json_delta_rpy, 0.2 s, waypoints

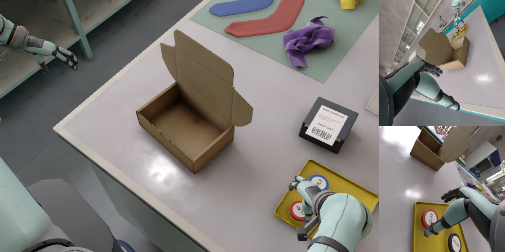R 539 -382 79, 1 4 -100, 53 84 4, 78, tips 12 -6 105, 18 84 105, 4 85 105. L 358 319 193, 14 -14 -98, -69 69 -20, 78, tips 13 6 105, 17 -85 105, 4 -84 105. Base. Camera 140 -480 924, 37 44 -82, 71 -70 -6

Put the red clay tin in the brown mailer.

{"right": {"position": {"x": 4.1, "y": -12.2, "z": -12.8}, "rotation": {"roll": -0.4, "pitch": 0.0, "yaw": 1.9}, "thumb": {"thumb_x": 0.0, "thumb_y": 0.4, "thumb_z": 0.4}, "index": {"index_x": 0.0, "index_y": -0.6, "index_z": 0.7}, "middle": {"middle_x": 0.0, "middle_y": -1.3, "middle_z": 0.8}}, "left": {"position": {"x": -0.1, "y": 0.3, "z": -0.2}, "thumb": {"thumb_x": 0.0, "thumb_y": 0.1, "thumb_z": 0.0}, "middle": {"middle_x": 0.0, "middle_y": -0.1, "middle_z": 0.0}}, "base": {"forward": 0.0, "left": -0.1, "turn_left": 0.0}}
